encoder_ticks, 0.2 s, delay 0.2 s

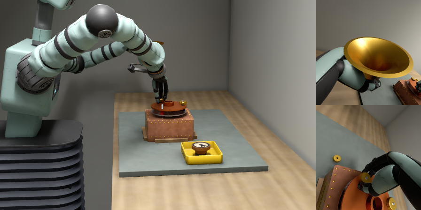R joints 133 63 -120 114 -71 28 173, 493 -77 978, -1 0 -100, 51 86 0, 18, tips 13 25 104, 20 55 105, 5 55 105. L joints 17 74 13 106 140 -57 51, 499 304 1078, 0 -95 -31, -100 0 0, 28, tips 13 -19 105, 20 -58 105, 5 -60 105. Torso joints 187. Base. Camera 349 -1661 1363, 8 97 -25, 100 -9 -1
3560,2766,678,3342,1245,2368,4019,18,13,25,104,20,55,105,5,55,105,2242,2894,2201,3254,3640,1399,2623,28,13,-19,105,20,-58,105,5,-60,105,187,0,0,2048

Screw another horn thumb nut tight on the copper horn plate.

3570,2764,668,3346,1252,2361,4016,4,17,40,99,18,45,102,5,48,102,2239,2895,2205,3256,3641,1399,2624,13,14,-32,102,19,-51,104,5,-54,104,187,0,0,2048
